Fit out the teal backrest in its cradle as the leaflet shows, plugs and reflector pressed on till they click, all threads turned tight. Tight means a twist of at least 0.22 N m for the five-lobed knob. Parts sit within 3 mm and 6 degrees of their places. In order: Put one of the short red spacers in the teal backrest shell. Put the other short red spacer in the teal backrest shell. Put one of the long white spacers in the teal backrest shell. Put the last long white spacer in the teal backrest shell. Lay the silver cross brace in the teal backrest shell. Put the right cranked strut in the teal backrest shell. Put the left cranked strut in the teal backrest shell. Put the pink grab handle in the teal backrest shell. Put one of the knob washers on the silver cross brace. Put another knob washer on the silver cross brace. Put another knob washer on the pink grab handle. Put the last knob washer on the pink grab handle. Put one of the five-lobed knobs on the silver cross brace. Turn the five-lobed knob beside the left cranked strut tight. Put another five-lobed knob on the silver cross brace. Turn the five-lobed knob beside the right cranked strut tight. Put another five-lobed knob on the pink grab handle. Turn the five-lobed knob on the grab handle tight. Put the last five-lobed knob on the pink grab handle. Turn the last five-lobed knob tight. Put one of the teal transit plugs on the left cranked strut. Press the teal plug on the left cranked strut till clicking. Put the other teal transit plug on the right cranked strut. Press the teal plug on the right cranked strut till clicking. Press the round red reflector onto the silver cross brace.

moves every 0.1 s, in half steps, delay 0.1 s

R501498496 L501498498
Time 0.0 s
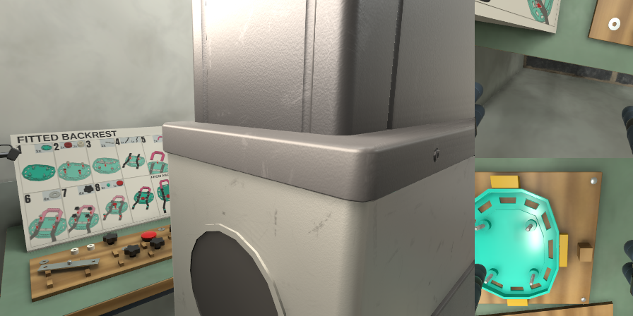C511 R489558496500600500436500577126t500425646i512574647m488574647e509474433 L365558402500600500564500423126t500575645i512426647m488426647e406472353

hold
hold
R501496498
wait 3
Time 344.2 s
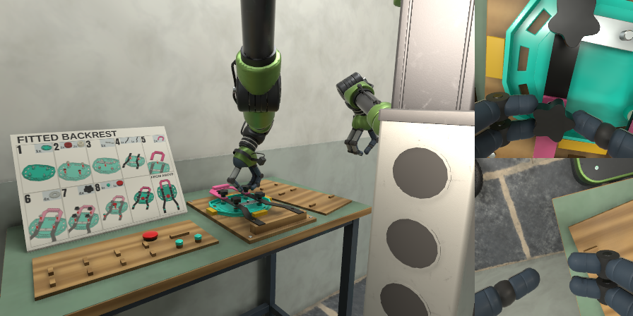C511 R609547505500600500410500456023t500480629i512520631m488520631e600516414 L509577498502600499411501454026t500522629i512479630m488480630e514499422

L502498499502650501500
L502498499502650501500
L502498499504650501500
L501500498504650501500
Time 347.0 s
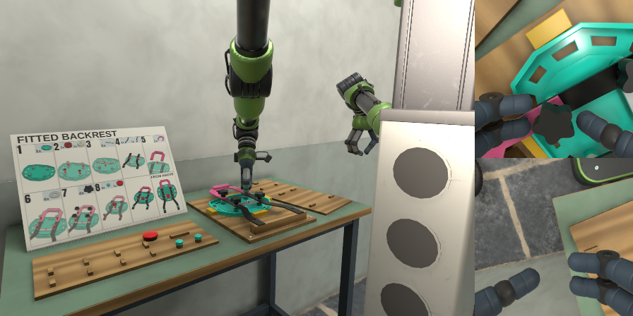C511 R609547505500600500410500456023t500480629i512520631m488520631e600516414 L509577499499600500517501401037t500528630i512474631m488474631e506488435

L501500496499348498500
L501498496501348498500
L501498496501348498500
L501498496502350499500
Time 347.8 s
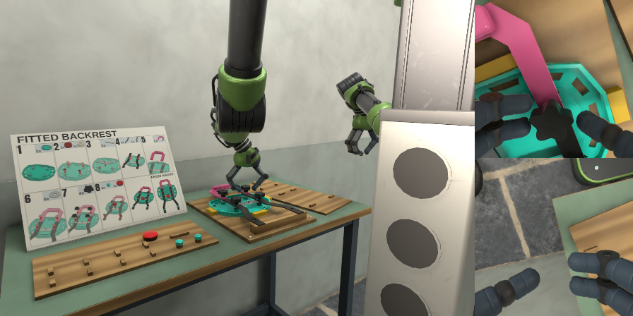C511 R609547505500600500410500456023t500480629i512520631m488520631e600516414 L509577499499600499594501534036t500528630i512474631m488474631e503509406

L500500500502356501500t500495500i500505500m500505500
L502498501504394501500t500495500i500505500m500505500
L502498501504440499500t500500499i500505500m500505500
Lt500501500i500505500m500500499
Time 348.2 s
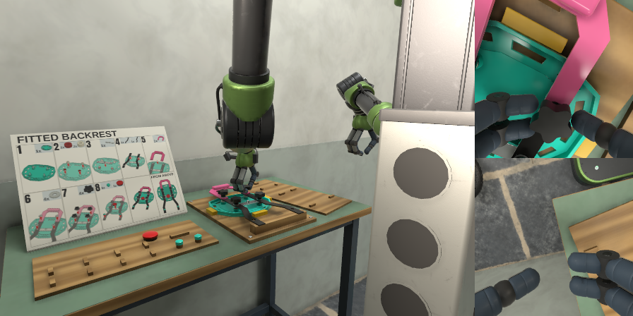C511 R609547505500600500410500456023t500480629i512520631m488520631e600516414 L509577499500600499545501589025t500522630i512480631m488480631e506512397

Lt500502500i500506500m500498500
Li500506499
L501498498t500497499i500503498m500503499
Lt500493497i500505497m500506498
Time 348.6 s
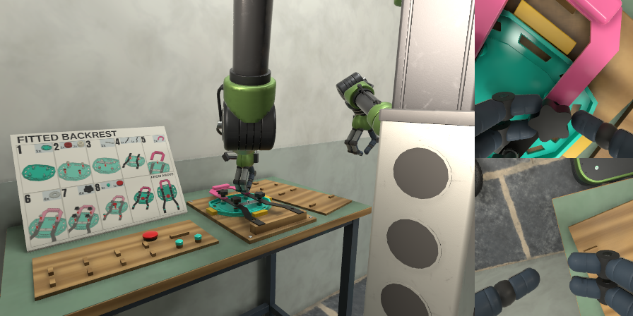C511 R609547505500600500410500456023t500480629i512520631m488520631e600516414 L509577499500600500541500591025t500523629i512483632m488479631e506513397

Lt500489495i500508496m500509497
Li500508496
L501498498500516500500t500490494i500511494m500509496
L501498498501558502500t500486491i500515492m500512494
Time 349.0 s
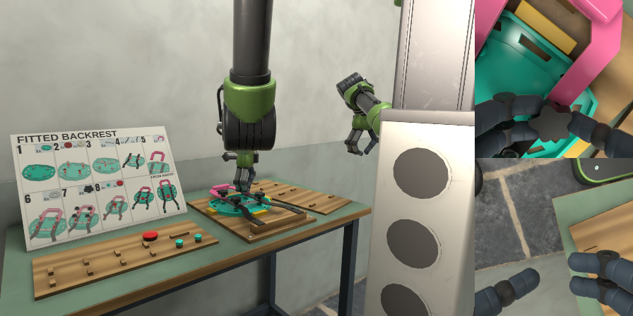C511 R609547505500600500410500456023t500480629i512520631m488520631e600516414 L509577499500600500541500591017t500518627i512483631m488483629e506513397

L501498498500602500500i500515492
L503498497500630500500t500486492i500514493
L503496497499640498500t500489495i500511495m500509497
L503496497499642498500t500488494i500513494m500511496
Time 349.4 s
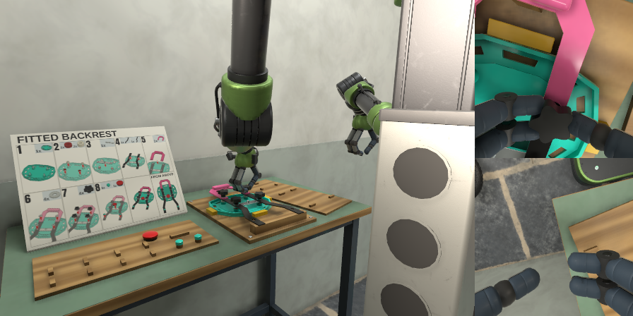C511 R609547505500600500410500456023t500480629i512520631m488520631e600516414 L509578499499600499583501556016t500517627i512484630m488484629e504509405

L501496498499642498500t500486492i500514492m500512494
L501498496499642498500t500484490i500516491m500514493
L501496496499642498500
L501496496499642498500
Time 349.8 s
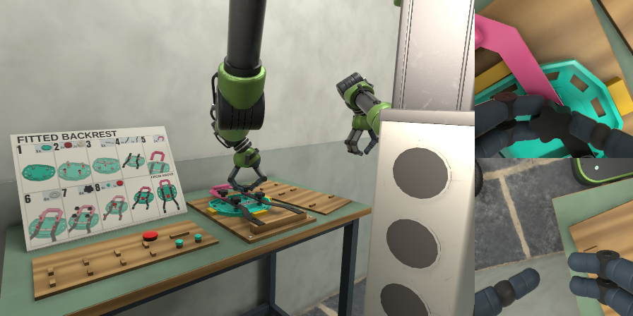C511 R609547505500600500410500456023t500480629i512520631m488520631e600516414 L509578498499600500598501478015t500517627i512485630m488485629e502501420

L501496496498640499500
L501496496498640499500
L499496496498642501500
L499496498498642501500
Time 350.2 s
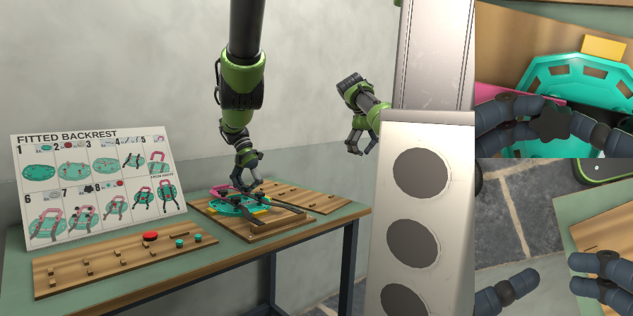C511 R609547505500600500410500456023t500480629i512520631m488520631e600516414 L509578498500600501551500414015t500517627i512485630m488485629e505490433

L499496498499642502500
L499496498499642502500
L499496498501642502500
L499496498501642502500
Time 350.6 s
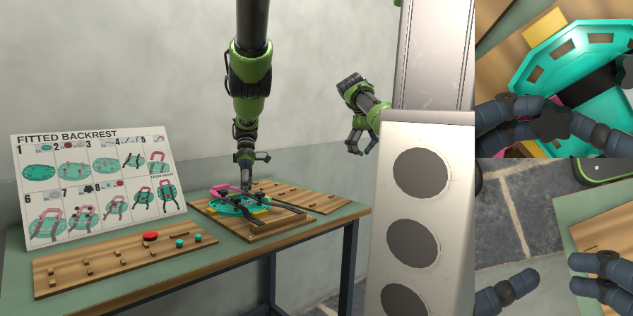C511 R609547505500600500410500456023t500480629i512520631m488520631e600516414 L509578498501600500472500404015t500517627i512485630m488485629e511489434

L500496500501642502500
L500496500501644502500
L500498500501644504500
L500498500501644504500
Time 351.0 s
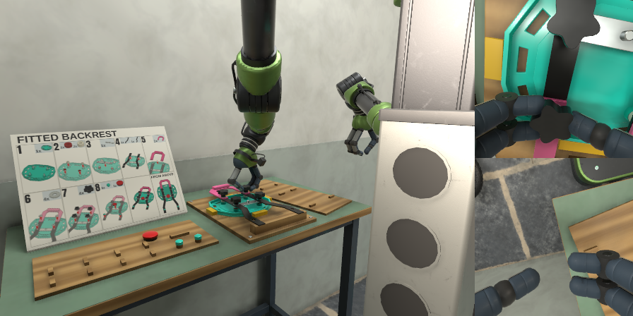C511 R609547505500600500410500456023t500480629i512520631m488520631e600516414 L509578498502600499411501455015t500517627i512485630m488485629e514499422

L500498500503644503500
L500498500502644501500
L502498499502634501500
L502496499502614501500
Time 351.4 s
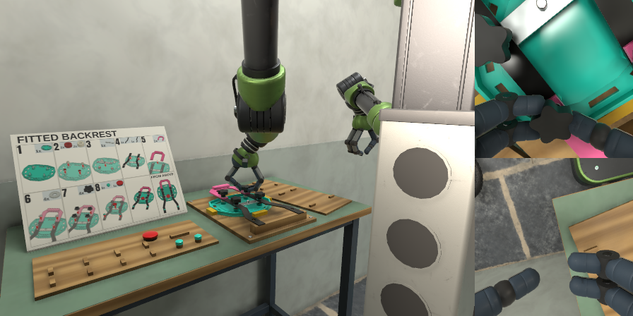C511 R609547505500600500410500456023t500480629i512520631m488520631e600516414 L509578498501600498406502534015t500517627i512485630m488485629e513508407

L500496500505584503500
L500496500504550501500
L500496500504524501500
hold
